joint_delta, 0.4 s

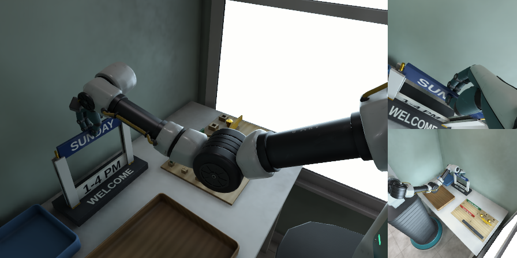R joints 48 3 60 -4 -67 8, 691 -278 232, 7 -1 -100, 98 -17 7, 1, tips 16 40 123, 25 56 124, 7 56 125, -9 40 61, -20 38 54. Torso joints 456. Base. Camera 182 179 698, 32 -75 -58, -91 -41 3

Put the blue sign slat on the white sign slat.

R485504438519575501499t505538477i495481491m497479487r500500500l500501500 B500500500
